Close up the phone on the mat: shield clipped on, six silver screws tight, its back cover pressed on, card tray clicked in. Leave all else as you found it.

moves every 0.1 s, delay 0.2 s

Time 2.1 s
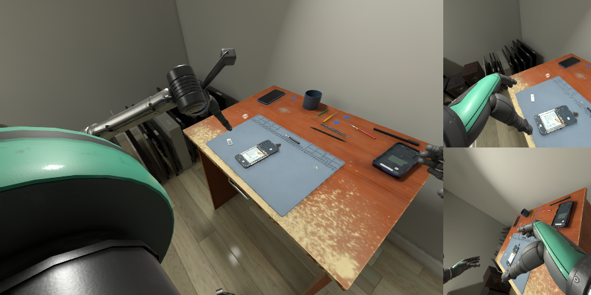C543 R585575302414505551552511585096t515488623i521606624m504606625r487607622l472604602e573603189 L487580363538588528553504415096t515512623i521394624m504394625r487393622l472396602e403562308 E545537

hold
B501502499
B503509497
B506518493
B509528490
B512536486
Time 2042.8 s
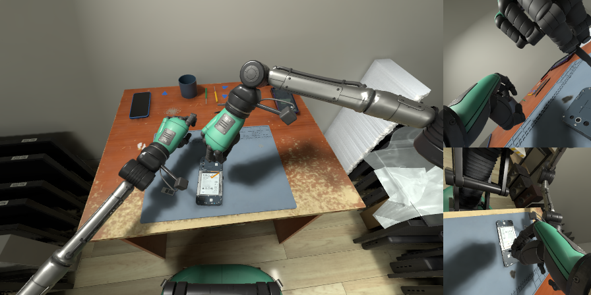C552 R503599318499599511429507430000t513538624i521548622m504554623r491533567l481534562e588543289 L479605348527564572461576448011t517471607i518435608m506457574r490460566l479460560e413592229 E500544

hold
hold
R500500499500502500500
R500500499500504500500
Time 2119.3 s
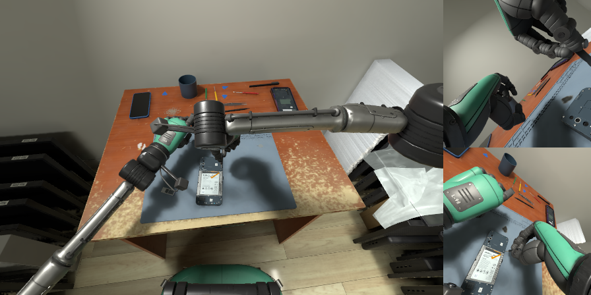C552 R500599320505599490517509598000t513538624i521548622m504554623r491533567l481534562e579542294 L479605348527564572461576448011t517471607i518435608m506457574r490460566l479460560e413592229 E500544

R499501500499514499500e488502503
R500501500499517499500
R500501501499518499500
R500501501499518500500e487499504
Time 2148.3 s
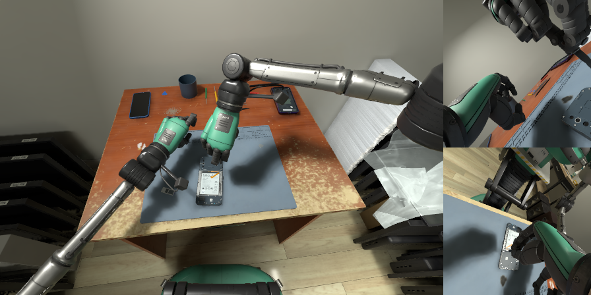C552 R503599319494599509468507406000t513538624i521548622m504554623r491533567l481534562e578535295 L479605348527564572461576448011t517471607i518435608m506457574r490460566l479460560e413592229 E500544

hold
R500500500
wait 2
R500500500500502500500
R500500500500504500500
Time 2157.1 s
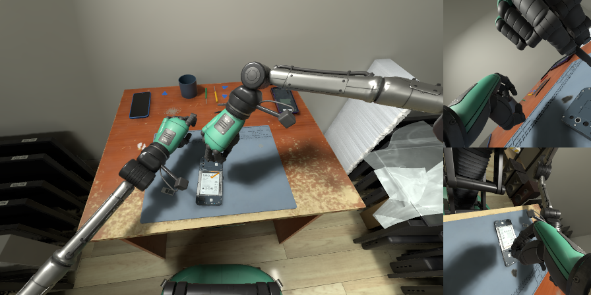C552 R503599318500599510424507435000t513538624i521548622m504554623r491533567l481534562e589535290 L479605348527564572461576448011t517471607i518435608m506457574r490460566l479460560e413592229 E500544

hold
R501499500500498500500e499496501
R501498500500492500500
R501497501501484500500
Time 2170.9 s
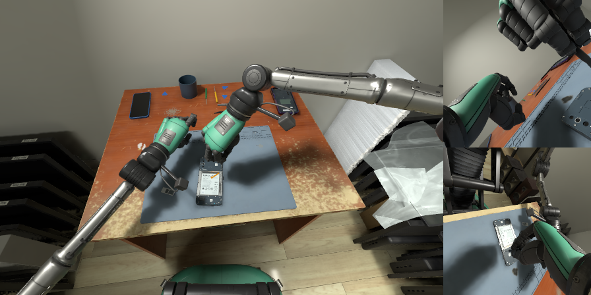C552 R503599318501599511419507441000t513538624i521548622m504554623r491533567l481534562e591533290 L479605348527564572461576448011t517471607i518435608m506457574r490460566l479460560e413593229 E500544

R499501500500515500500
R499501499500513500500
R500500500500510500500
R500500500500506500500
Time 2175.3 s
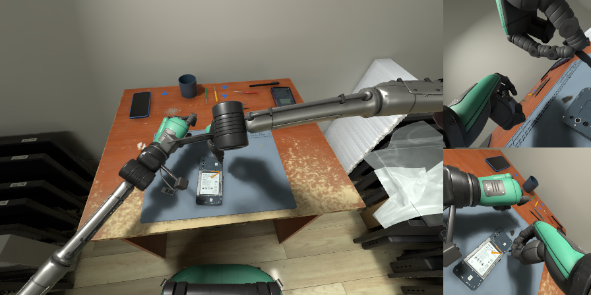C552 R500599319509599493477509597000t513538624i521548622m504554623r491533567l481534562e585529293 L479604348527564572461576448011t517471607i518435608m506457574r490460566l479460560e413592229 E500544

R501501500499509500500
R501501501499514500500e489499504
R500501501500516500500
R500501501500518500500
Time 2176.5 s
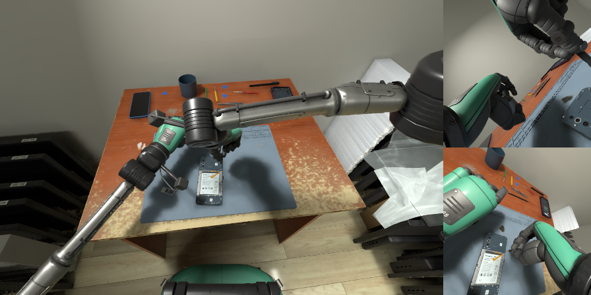C552 R500599320503599489539509592000t513538624i521548622m504554623r491533567l481534562e573533296 L479604348527564572461576448011t517471607i518435608m506457574r490460566l479460560e413592229 E500544

R501501501499518499500
R501501501499519499500e487500502
R501501501500519500500e487494503
R501501501500519500500
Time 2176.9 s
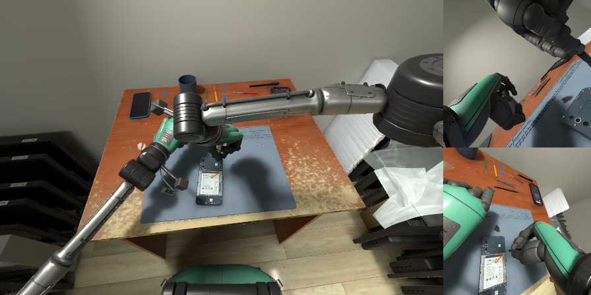C552 R501599321500599487564510576000t513538624i521548622m504554623r491533567l481534562e568534297 L479605348527564572461576448011t517471607i518435608m506457574r490460566l479460560e413592229 E500544

R501501500499519500500
R501501500499518500500e489498501
R501501500500518500500e489492501
R501500501500516500500
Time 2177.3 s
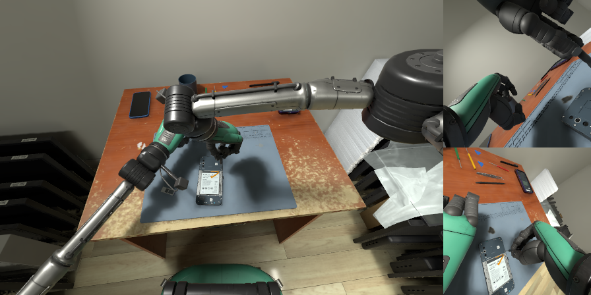C553 R501599321497599488581510557000t513538624i521548622m504554623r491533567l481534562e564533298 L479604348527564572461576448011t517471607i518435608m506457574r490460566l479460560e413592229 E500544

R500501500499512500500e493495501
R501501500499507500500
hold
hold
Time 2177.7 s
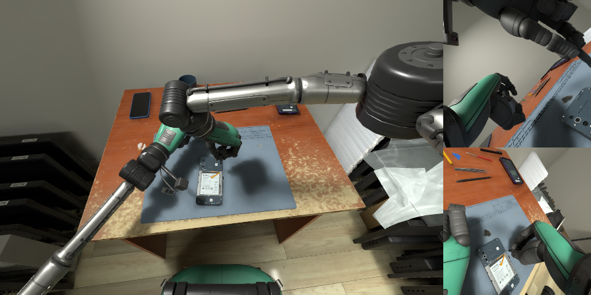C552 R501600321495599488589510545000t513538624i521548622m504554623r491533567l481534562e561531298 L479605348527564572461576448011t517471607i518435608m506457574r490460566l479460560e413593229 E500544

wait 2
R500500501500500500500
R500498501499501500500
R499498501499497500500
R499498500500491500500
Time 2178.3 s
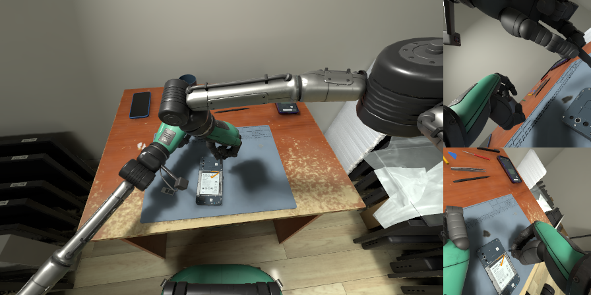C552 R501599321495599488590510543000t513538624i521548622m504554623r491533567l481534562e561531298 L479604348527564572461576448011t517471607i518435608m506457574r490460566l479460560e413592229 E500544

R498498499501481500500
R498498499501470501500
R497498499500458501500e519485498
R498499498501449501500
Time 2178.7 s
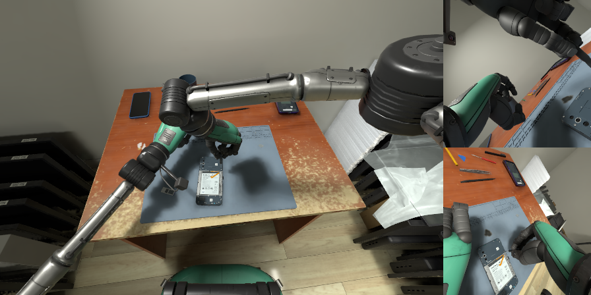C552 R501599321497599487581510558000t513538624i521548622m504554623r491533567l481534562e563529298 L479604348527564572461576448011t517471607i518435608m506457574r490460566l479460560e413592229 E500544

R498499496501444500500e531482494
R498500495501443500500e536486492
R499499495501443501500e537487489
R500500495500443501500e540491486
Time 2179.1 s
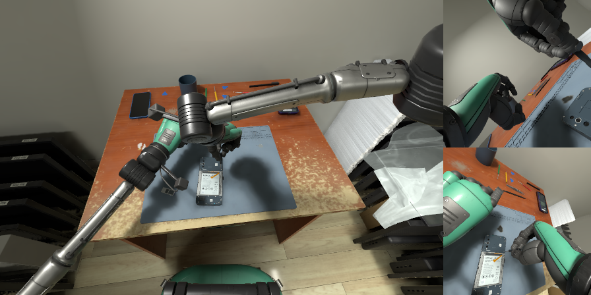C552 R500598320507599489513510599000t513538624i521548622m504554623r491533567l481534562e575522296 L479605348527564572461576448011t517471607i518435608m506457574r490460566l479460560e413592229 E500544

R501499496500442501500e538492484
R501499496501443501500e534493484
R502500496501448501500e525492487
R502500497500453501500e513486491
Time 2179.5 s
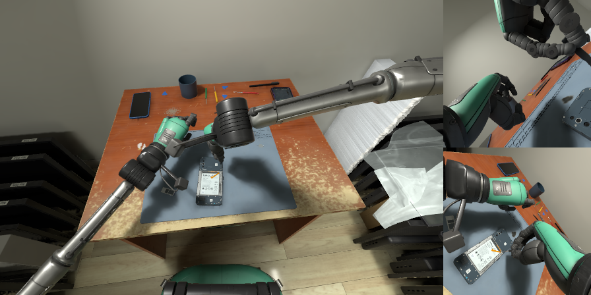C552 R500599318512599496447510584000t513538624i521548622m504554623r491533567l481534562e589519290 L479605348527564572461576448011t517471607i518435608m506457574r490460566l479460560e413592229 E500544

R503500499499457501500
R502498501500460502500
R502498501500461502500
R503500500500460501500e508535499
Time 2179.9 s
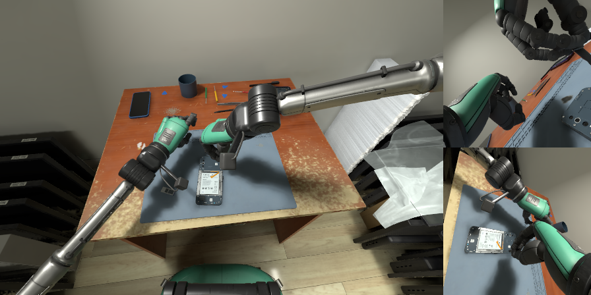C553 R501598317511599504407509534000t513538624i521548622m504554623r491533567l481534562e593515287 L479604348527564572461576448011t517471607i518435608m506457574r490460566l479460560e413592229 E500544

R504500500500455500500e504547501
R505501500500451500500
R505501501500447501500
R503500502501444501500
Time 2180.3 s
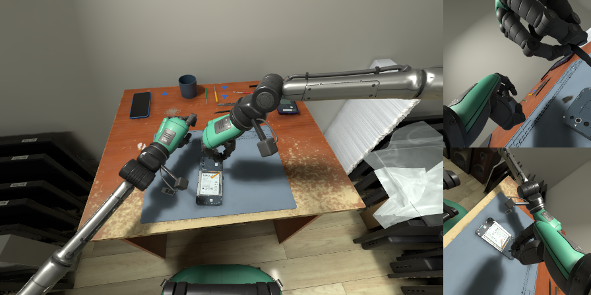C552 R502599317506599510405508469000t513538624i521548622m504554623r491533567l481534562e594529288 L479605348527564572461576448011t517471607i518435608m506457574r490460566l479460560e413592229 E500544

R503500502501442501500e464509516
R502499502501444501500
R502499503501452500500
R501500502501463500500e471498510
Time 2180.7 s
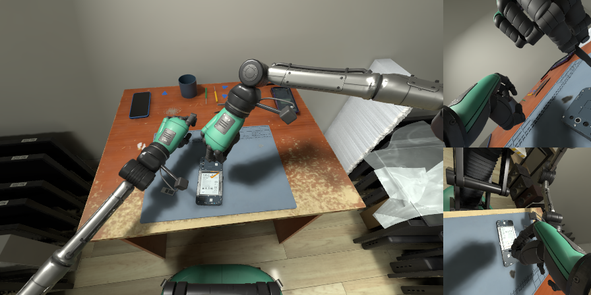C552 R503598318495599511454507412000t513538624i521548622m504554623r491533567l481534562e582534293 L479604348527564572461576448011t517471607i518435608m506457574r490460566l479460560e413592229 E500544

R501501502
R500501501500496499500
R501501500500505499500
R500501499500506499500
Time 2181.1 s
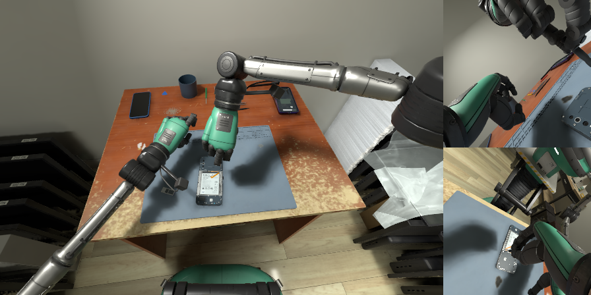C552 R503599319491599509484507401000t513538624i521548622m504554623r491533567l481534562e575534296 L479605348527564572461576448011t517471607i518435608m506457574r490460566l479460560e413592229 E500544

hold
hold
R500500500501501500500
R500500500500503500500
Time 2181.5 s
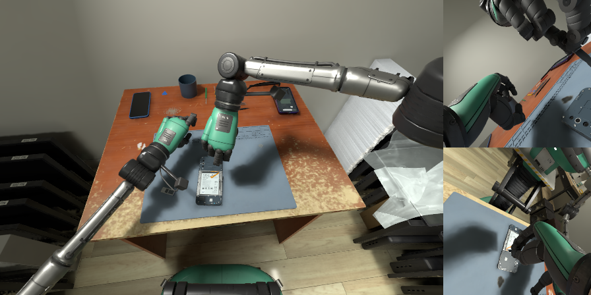C552 R503599319493599509479507403000t513538624i521548622m504554623r491533567l481534562e576534296 L479604348527564572461576448011t517471607i518435608m506457574r490460566l479460560e413592229 E500544

R500500499500504500500
hold
hold
R500499500
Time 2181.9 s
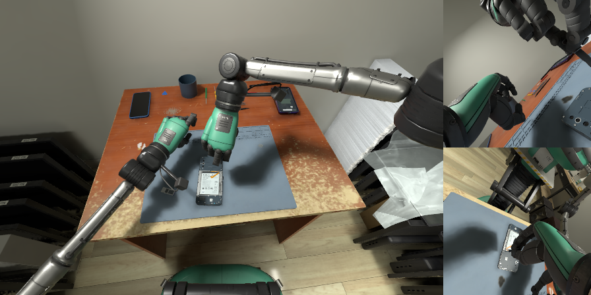C552 R503599319493599510475508403000t513538624i521548622m504554623r491533567l481534562e577534295 L479604348527564572461576448011t517471607i518435608m506457574r490460566l479460560e413592229 E500544

hold
hold
R500500500500502500500
R500500500500504500500
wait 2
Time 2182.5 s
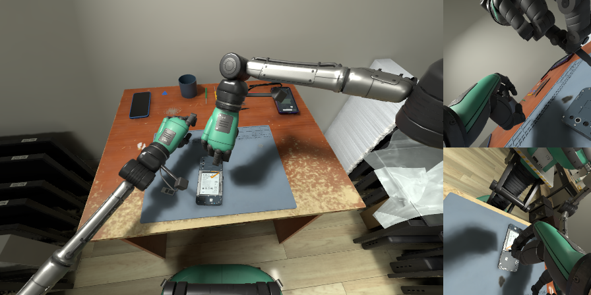C552 R503599319493599510473508404000t513538624i521548622m504554623r491533567l481534562e577534295 L479604348527564572461576448011t517471607i518435608m506457574r490460566l479460560e413592229 E500544

R500499499500502500500
R500499499500504500500
R500500500
hold
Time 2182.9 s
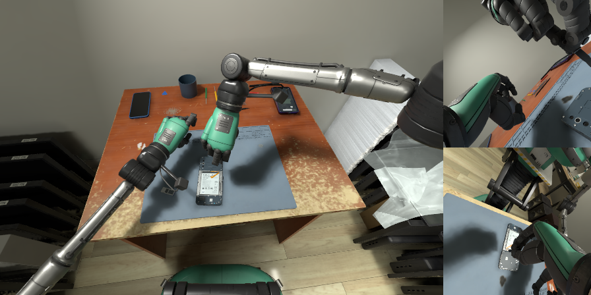C552 R503599318494599510469508405000t513538624i521548622m504554623r491533567l481534562e578534295 L479604348527564572461576448011t517471607i518435608m506457574r490460566l479460560e413592229 E500544

hold
hold
R500499499500502500500
R500499499500504500500
hold
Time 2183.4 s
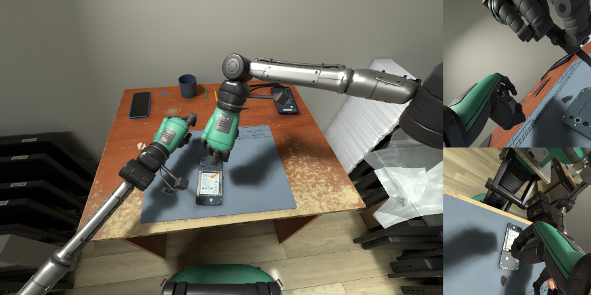C552 R503599319494599510468508405000t513538624i521548622m504554623r491533567l481534562e579534295 L479604348527564572461576448011t517471607i518435608m506457574r490460566l479460560e413592229 E500544

hold
R499500500500502500500
R499500500500504500500
hold
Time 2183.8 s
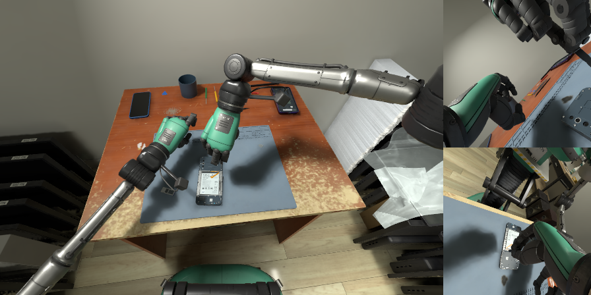C552 R503599319494599510465508407000t513538624i521548622m504554623r491533567l481534562e579535294 L479604348527564572461576448011t517471607i518435608m506457574r490460566l479460560e413592229 E500544

hold
R500500499500502500500
R500500499500504500500
hold
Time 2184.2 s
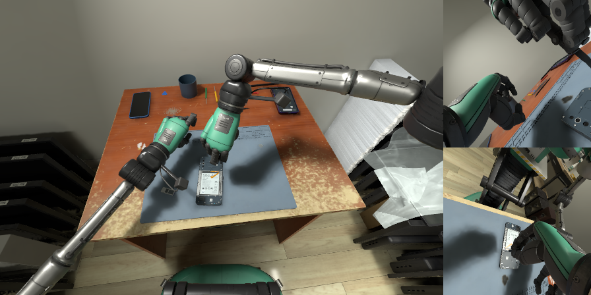C552 R503599319494599510462508408000t513538624i521548622m504554623r491533567l481534562e580535294 L479604348527564572461576448011t517471607i518435608m506457574r490460566l479460560e413592229 E500544

hold
R500499500
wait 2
R500500500500502500500
R500500500500504500500
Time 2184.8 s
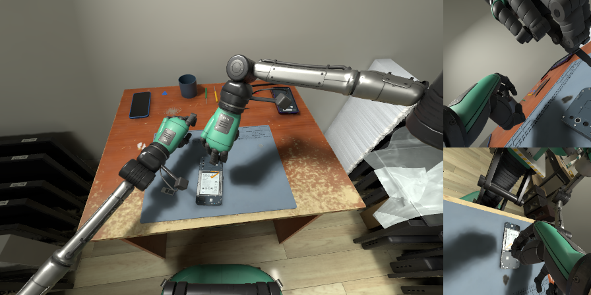C552 R503599318495599511459508409000t513538624i521548622m504554623r491533567l481534562e581535294 L479604348527564572461576448011t517471607i518435608m506457574r490460566l479460560e413592229 E500544

hold
hold
hold
hold
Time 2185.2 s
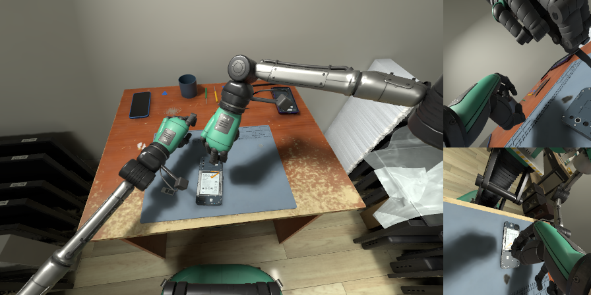C552 R503599318495599511455508411000t513538624i521548622m504554623r491533567l481534562e581535294 L479604348527564572461576448011t517471607i518435608m506457574r490460566l479460560e413592229 E500544

hold
hold
R500501500
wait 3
R500499499
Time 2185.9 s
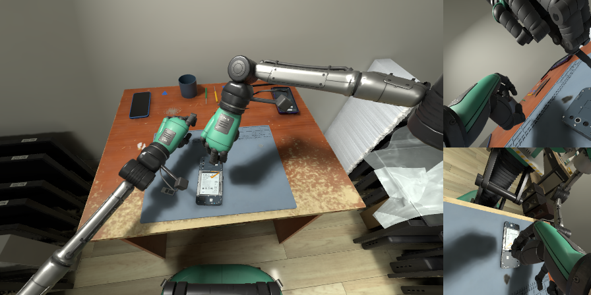C552 R503599319495599511455508411000t513538624i521548622m504554623r491533567l481534562e581535294 L479604348527564572461576448011t517471607i518435608m506457574r490460566l479460560e413592229 E500544

R500498499
R500498500500501500500
R500499500500502500500
R500500500500504500500
R500500499500504500500e503496499
